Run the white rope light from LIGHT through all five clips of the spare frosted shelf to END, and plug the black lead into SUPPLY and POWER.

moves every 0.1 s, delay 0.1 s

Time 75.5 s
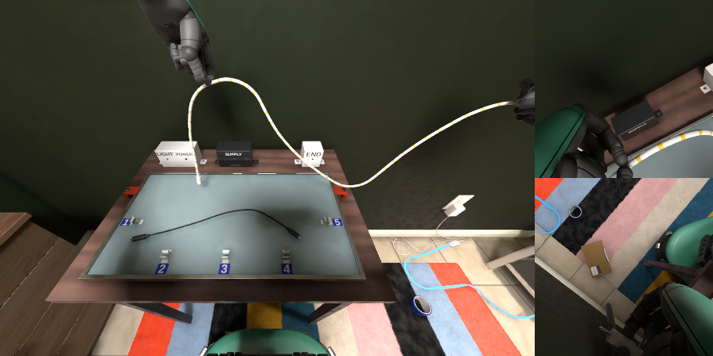C546 R619538333497567574502574433000t518536606i519557607m506545563r490543556l478541551e626524241 L472531339518595475503474404000t518461607i519446608m507455563r490457556l478458551e403518280 E500535

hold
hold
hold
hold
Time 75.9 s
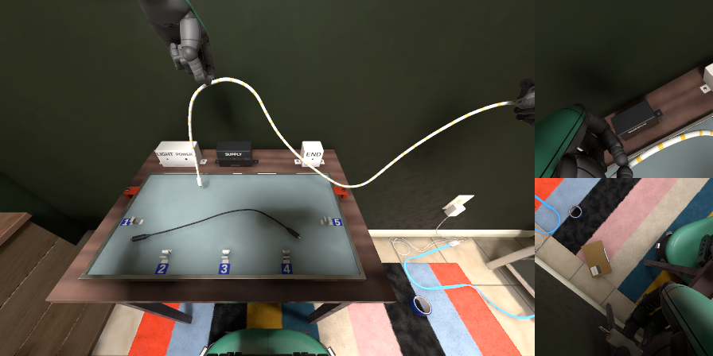C546 R619538333497567574502574433000t518536606i519557607m506545563r490543556l478541551e626524241 L472531339518595475503474404000t518461607i519446608m507455563r490457556l478458551e403518280 E500535

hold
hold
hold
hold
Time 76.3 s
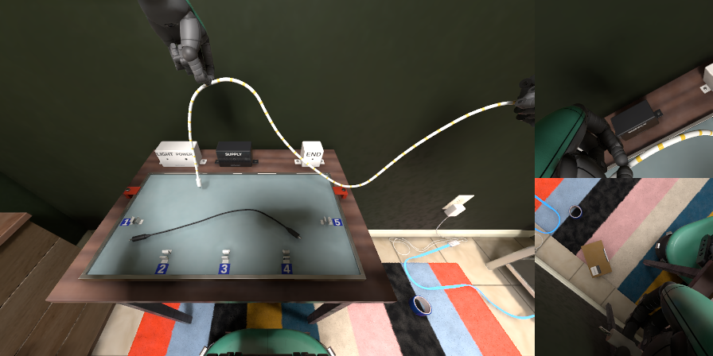C546 R619538333497567574502574433000t518536606i519557607m506545563r490543556l478541551e626524241 L472531339518595475503474404000t518461607i519446608m507455563r490457556l478458551e403518280 E500535

R503499499 L501508500501501500500
R507496498 L504517500
R510494497501500500500 L508526501501502500500
R512492498502500500500 L515530501501503500500
